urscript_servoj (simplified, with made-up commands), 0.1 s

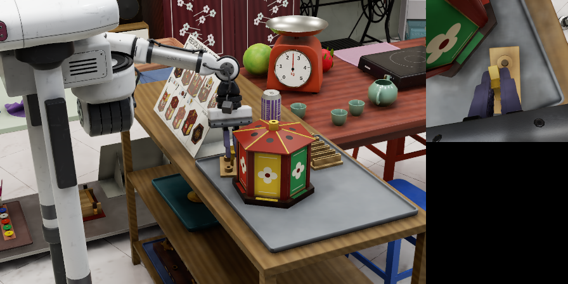R joints -88 95 100 115 -107 -75 -100, 603 170 62, -6 -27 -96, -97 22 0, 10. Torso joints 584. Base. Camera -50 -1342 894, 33 84 -44, 93 -38 -2
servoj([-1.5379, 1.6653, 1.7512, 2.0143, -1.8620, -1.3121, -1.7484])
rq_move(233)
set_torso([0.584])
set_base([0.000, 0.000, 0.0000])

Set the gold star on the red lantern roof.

servoj([-1.5475, 1.6930, 1.6960, 2.0205, -1.9083, -1.3503, -1.7529])
rq_move(254)
